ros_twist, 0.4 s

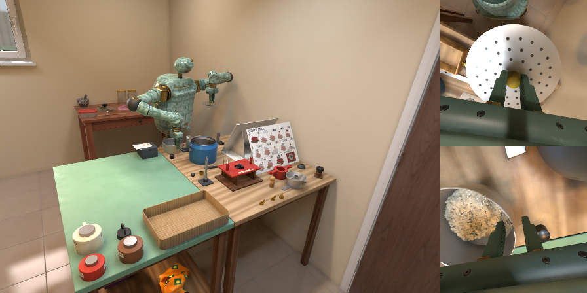R 344 -381 60, 0 1 -100, 87 -49 -1, 28. L 331 119 303, 0 0 -100, 20 98 0, 21. Base. Camera 1362 -1714 782, -41 82 -39, 88 47 6

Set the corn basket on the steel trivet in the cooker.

right_twist: {linear: {x: 0.001, y: -0.001, z: -0.008}, angular: {x: 0.00, y: 0.00, z: 0.00}}
right_gripper: {position: 0.028}
left_twist: {linear: {x: 0.000, y: 0.000, z: 0.000}, angular: {x: 0.00, y: 0.00, z: 0.00}}
left_gripper: {position: 0.000}
cmd_vel: {linear: {x: 0.000, y: 0.000}, angular: {z: 0.000}}
